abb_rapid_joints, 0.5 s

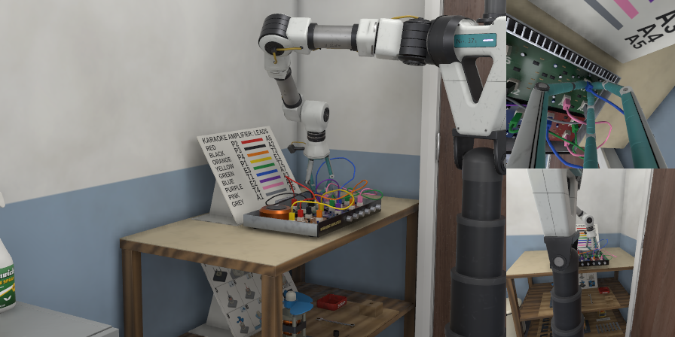R joints 101 53 121 101 -83 -33 8, -76 -678 890, -21 -18 -96, -94 -25 25, 3, tips 0 -15 197, 4 2 200, -3 2 200. Torso joints 496. Base. Camera 1673 1066 1345, -64 -76 -15, -76 64 0
MoveAbsJ [101.4,52.6,121.4,100.7,-83.1,-33.3,7.9], vmax, fine, tool0;
g_MoveTo 3.2;
Set_thumb [0.0,-15.1,197.1];
Set_index [4.2,2.5,200.4];
Set_middle [-3.1,2.5,199.9];
Set_torso [495.6];
Set_base [0.0,0.0,0.0];

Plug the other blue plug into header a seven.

MoveAbsJ [103.2,56.2,118.7,99.5,-83.6,-39.7,5.9], vmax, fine, tool0;
g_MoveTo 3.3;
Set_thumb [0.0,-16.0,198.9];
Set_index [7.6,4.3,198.5];
Set_middle [-7.5,4.3,198.9];
Set_base [0.0,0.1,0.0];
